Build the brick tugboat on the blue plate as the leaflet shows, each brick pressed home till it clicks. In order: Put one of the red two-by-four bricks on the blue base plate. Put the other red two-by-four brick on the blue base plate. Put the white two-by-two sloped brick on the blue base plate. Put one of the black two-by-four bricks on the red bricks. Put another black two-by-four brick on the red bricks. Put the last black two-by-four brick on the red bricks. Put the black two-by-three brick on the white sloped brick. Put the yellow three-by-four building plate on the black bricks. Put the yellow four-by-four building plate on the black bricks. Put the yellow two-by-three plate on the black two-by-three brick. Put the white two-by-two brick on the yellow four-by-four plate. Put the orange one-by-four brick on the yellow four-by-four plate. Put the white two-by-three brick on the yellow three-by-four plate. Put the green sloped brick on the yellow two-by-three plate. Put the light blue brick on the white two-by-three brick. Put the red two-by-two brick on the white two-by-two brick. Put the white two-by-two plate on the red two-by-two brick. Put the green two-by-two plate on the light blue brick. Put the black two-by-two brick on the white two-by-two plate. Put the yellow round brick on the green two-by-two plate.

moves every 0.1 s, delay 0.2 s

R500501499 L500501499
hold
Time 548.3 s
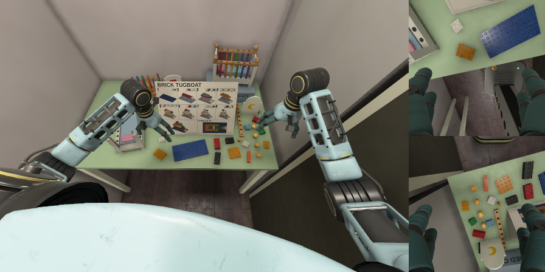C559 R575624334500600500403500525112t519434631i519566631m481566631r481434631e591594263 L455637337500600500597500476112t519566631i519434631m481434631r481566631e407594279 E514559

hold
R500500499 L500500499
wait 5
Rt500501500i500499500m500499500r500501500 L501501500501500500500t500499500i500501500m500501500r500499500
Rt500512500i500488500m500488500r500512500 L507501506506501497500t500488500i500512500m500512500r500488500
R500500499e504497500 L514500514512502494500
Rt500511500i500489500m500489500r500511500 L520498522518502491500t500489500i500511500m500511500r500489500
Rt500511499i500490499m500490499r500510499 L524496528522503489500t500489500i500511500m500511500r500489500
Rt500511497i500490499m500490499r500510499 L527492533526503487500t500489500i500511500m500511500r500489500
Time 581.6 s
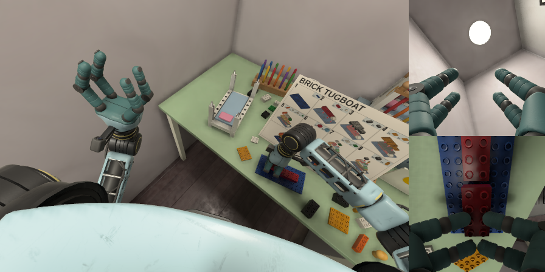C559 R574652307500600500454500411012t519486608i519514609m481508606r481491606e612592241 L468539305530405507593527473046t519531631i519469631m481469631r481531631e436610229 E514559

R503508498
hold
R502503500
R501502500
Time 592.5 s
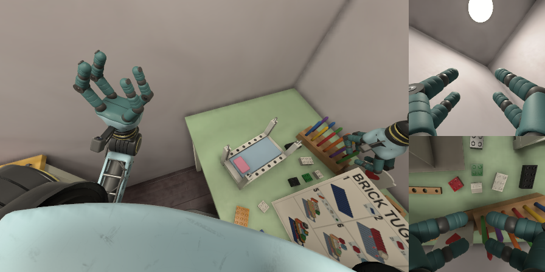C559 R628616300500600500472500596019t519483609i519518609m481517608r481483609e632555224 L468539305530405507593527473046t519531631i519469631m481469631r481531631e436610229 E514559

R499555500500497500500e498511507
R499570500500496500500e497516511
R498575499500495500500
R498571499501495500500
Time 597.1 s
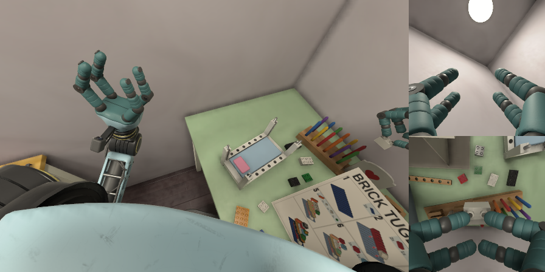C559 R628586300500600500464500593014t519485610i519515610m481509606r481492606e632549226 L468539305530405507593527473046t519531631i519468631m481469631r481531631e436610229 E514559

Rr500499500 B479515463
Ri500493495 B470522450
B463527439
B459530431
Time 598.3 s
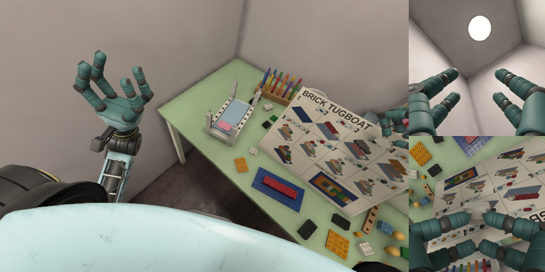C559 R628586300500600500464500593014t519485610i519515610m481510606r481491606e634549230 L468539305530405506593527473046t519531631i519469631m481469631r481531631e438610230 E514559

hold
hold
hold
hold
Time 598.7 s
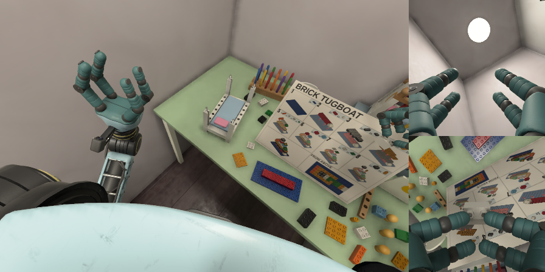C559 R628586300500600500464500593014t519485610i519515610m481510606r481491606e632549225 L468539305530405507593527473046t519531631i519469631m481469631r481531631e436610229 E514559

hold
hold
hold
R499494499500501500500
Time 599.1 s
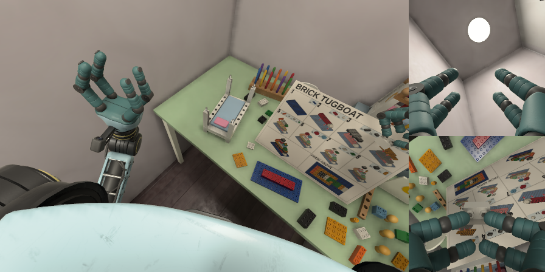C559 R628586300500600500464500593014t519485610i519515610m481510606r481491606e632549226 L468539305530405507593527473046t519531631i519469631m481469631r481531631e436610229 E514559

R497491498500502500500
R492498495500506500500
R487515492500510500500
R481537487500517500500
R475554483500523500500
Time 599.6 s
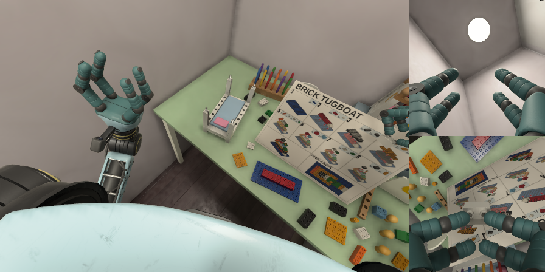C559 R627584299500600500466500594014t519485610i519515610m481510607r481491606e632549226 L468539305530405507593527473046t519531631i519469631m481469631r481531631e436610229 E514559

R470567480500527500500
R467573478500529501500
R466576478500530501500
R466576477501530501500
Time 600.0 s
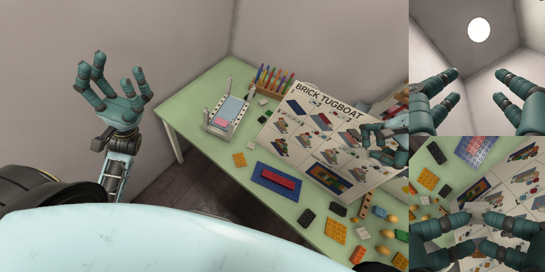C559 R620599295501600500488500599014t519485610i519515610m481510607r481491606e632550220 L468539305530405507593527473046t519531631i519469631m481469631r481531631e436610229 E514559

R466575478501530501500
R467572479501529501500
R471565481500525501500
R477557485500520500500
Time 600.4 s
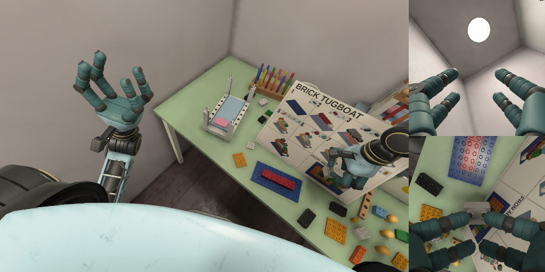C559 R608627287501600500526500597014t519485610i519515610m481510607r481491606e632554218 L468539305530405507593527473046t519531631i519469631m481469631r481531631e436610229 E514559

R485546490500513500500
R492535494
R496522497
R499511499501501500500
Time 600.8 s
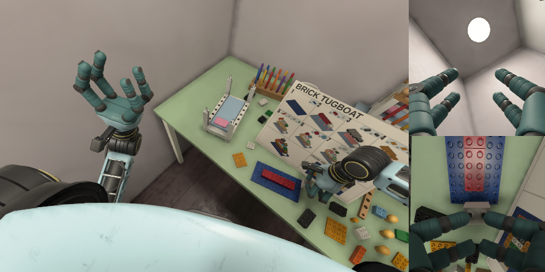C559 R601643283500600499545501589014t519485610i519515610m481510607r481491606e631558220 L468539305530405507593527473046t519531631i519469631m481469631r481531631e436610229 E514559

hold
hold
hold
R500503499501499500500
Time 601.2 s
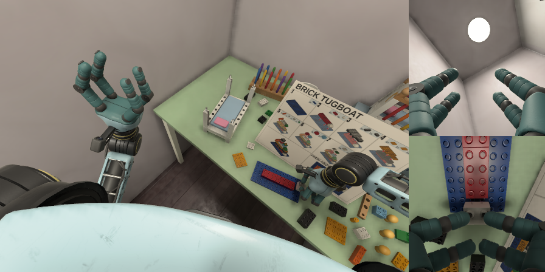C559 R600649282500600500548500588014t519485610i519515610m481510607r481491606e631561221 L468539305530405507593527473046t519531631i519469631m481469631r481531631e436610229 E514559

R501505499501498499500
R501510499
R500513499
R499515500
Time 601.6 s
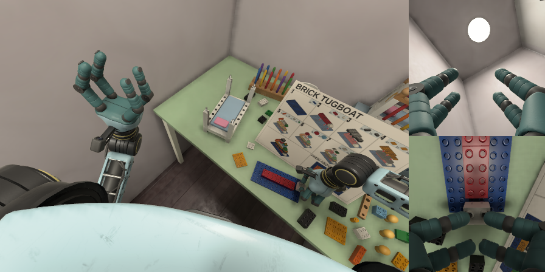C559 R601649282500600501547499588014t519485610i519515610m481510607r481491606e631561221 L468539305530405507593527473046t519531631i519469631m481469631r481531631e436610229 E514559

R499515501
R497511501
R497507501
R498504502
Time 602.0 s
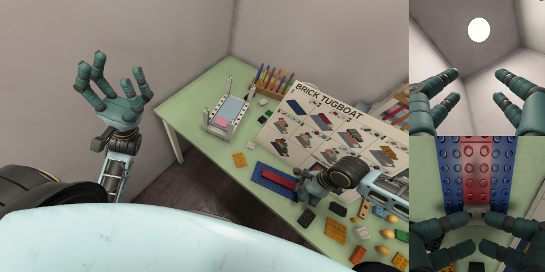C559 R601654282501600501546499589014t519485610i519515610m481510607r481491606e630563222 L468539305530405507593527473046t519531631i519468631m481469631r481531631e436610229 E514559

Re500499505
Rt500505497i500493496
R499501499
R498502498
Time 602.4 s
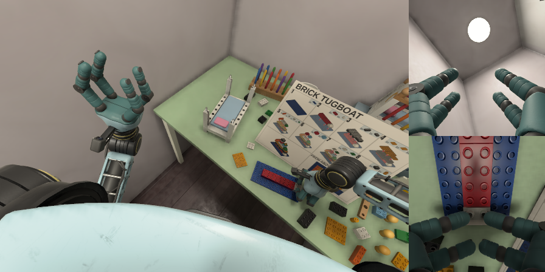C559 R600655283501600501546499589014t519485610i519515610m481510607r481491606e630564223 L468539305530405507593527473046t519531631i519468631m481469631r481531631e436610229 E514559

R498502497
R499502498
R500503499
R501507500
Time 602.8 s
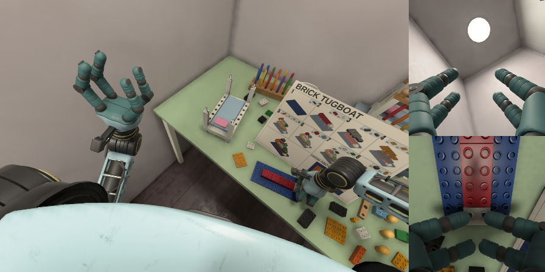C559 R600655283501600501546499589014t519485610i519515610m481510607r481491606e630563223 L468539305530405507593527473046t519531631i519469631m481469631r481531631e436610229 E514559

R501511500
R502513499t500505497
R503514498i500491495m500499499r500501499
R504513498t500507497i500490495m500497498r500503498
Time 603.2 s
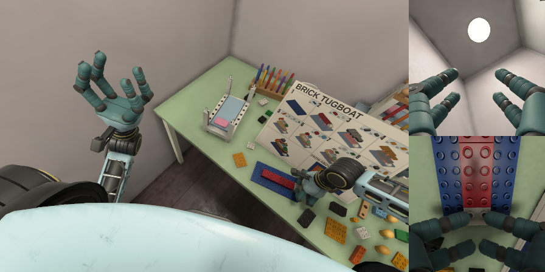C559 R600656283501600501546498589015t519485609i519516609m481510607r481491606e631563224 L468539305530405507593527473046t519531631i519469631m481469631r481531631e436610229 E514559

R504513498t500508496i500487493m500494496r500505496
R505512498t500510495i500485491m500493495r500507495
R504511498i500484491
R503506499r500504497
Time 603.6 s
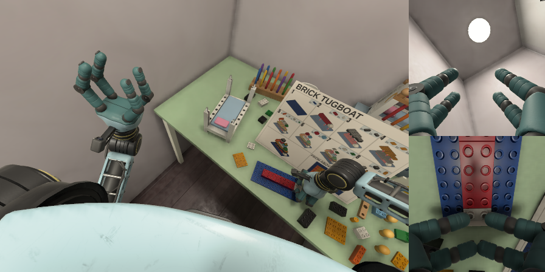C559 R601657283500600502546498589015t519485607i519516608m481507604r481493604e631564223 L469539305529405506593527473046t519531631i519469631m481469631r481531631e437610229 E514559

R501500500r500504498
R500499500
R499499500i500485491m500497498r500503498
Rt500509495i500486492m500498499r500502499
R499500500t500508495i500487492m500499499r500501499
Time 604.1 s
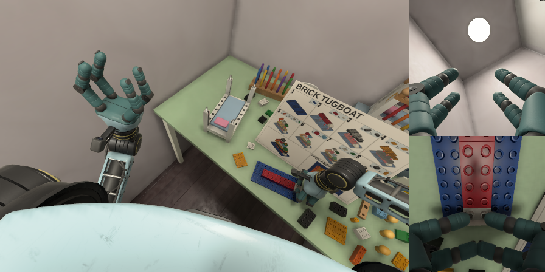C559 R600656282500600502546499589015t519485608i519516609m481506604r481494604e630563223 L468539305530405507593527473046t519531631i519469631m481469631r481531631e436610229 E514559

Rt500507495i500489493m500501500r500499500
Rt500506496i500490494m500501501r500498501
Ri500491495m500502501
Rt500506497
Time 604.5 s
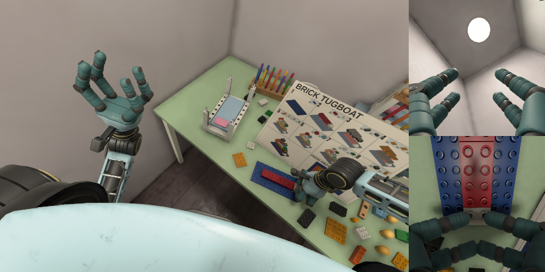C559 R600656282501600501546499589015t519485609i519516609m481507605r481493605e630564223 L468539305530405507593527473046t519531631i519469631m481469631r481531631e436610229 E514559

Rt500503498i500496497m500501500
Rt500500499i500500499m500499500r500501500
Rt500498500i500502500m500501500r500498500
Rt500496500i500504500m500503500r500496500
Rt500497500i500503500m500506500r500494500
Ri500501500m500507502r500493502
Rm500506503r500494503
Rm500504503
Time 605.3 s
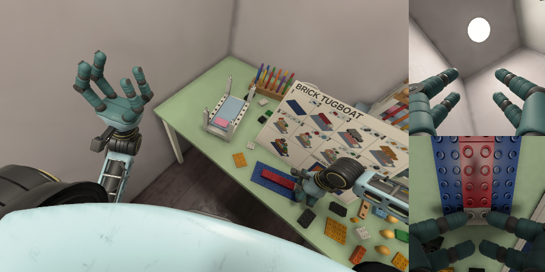C559 R600656283501600501546499589021t519482609i519519609m481511606r481489605e630564223 L468539305530405507593527473046t519531631i519469631m481469631r481531631e436610229 E514559

R500498500m500503502r500497502
R500495500
R500486500t500501500i500499499r500499501
R499474500499500501500i500499500
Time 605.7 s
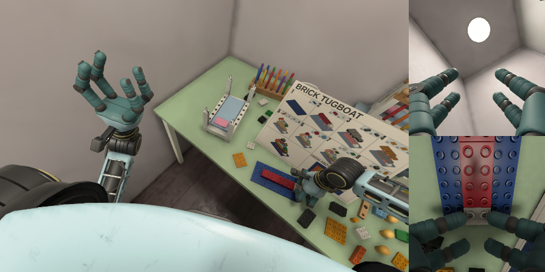C559 R600656282501600501546499589021t519482609i519518609m481517608r481484608e630563223 L468539305530405507593527473046t519531631i519469631m481469631r481531631e436610229 E514559

R499457500
R500438500
R500424499
R500416499
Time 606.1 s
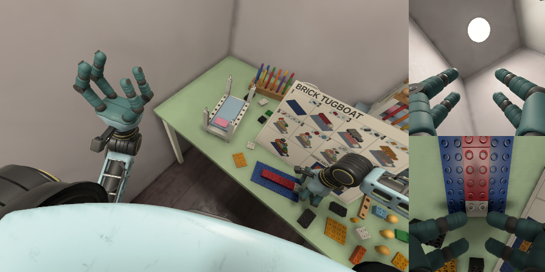C559 R600648283500600501546499589019t519483609i519518609m481518609r481483609e631560221 L468539305530405507593527473046t519531631i519469631m481469631r481531631e436610229 E514559

R499417499
R499424499
R499436499
R500451499
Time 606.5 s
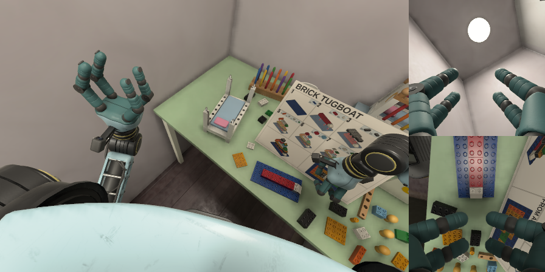C559 R600622283500600501546499589019t519483609i519517609m481518609r481483609e632551215 L468539305530405507593527473046t519531631i519469631m481469631r481531631e436610229 E514559

R500467499
hold
hold
hold
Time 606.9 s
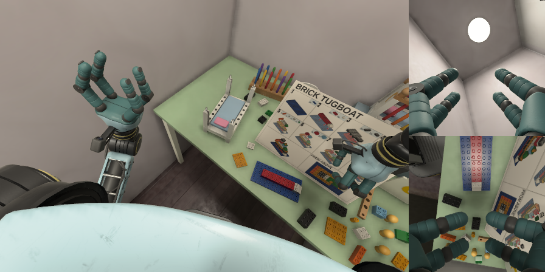C559 R600604283500600501546499589019t519483609i519517609m481518609r481483609e632547213 L468539305530405507593527473046t519531631i519469631m481469631r481531631e436610229 E514559

hold
B501500501
B507502506
B519504515
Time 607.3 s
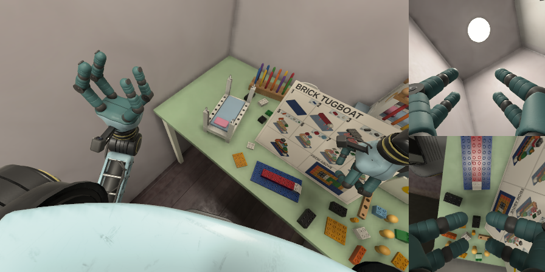C559 R600602283500600500546500589019t519483609i519517609m481518609r481483609e632547213 L468539305530405507593527473046t519531631i519469631m481469631r481531631e436610229 E514559

R499501502 B533508527
B544511536
B551514543
B555515546
